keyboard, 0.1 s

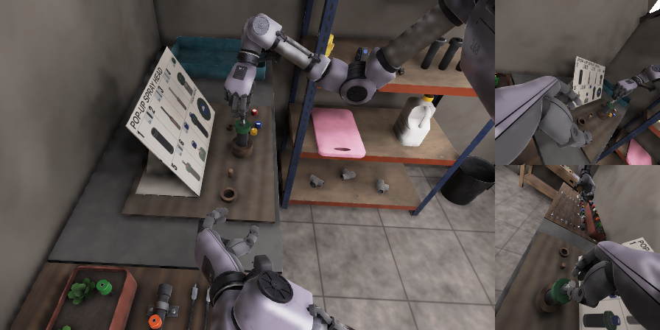R 10 528 721, 0 100 0, -37 0 -93, 22, tips 15 28 124, 22 66 126, 5 65 125, -11 40 66, -27 38 59. L 0 480 295, 41 43 81, 89 0 -45, 53, tips 15 -13 125, 24 -80 126, 5 -81 125, -11 -40 66, -27 -38 59. Base. Camera 1563, 3 73 68, 100 -4 0

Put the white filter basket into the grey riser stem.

R> x3 thumb 0 2 0 index 0 -3 -1 middle 0 -1 0
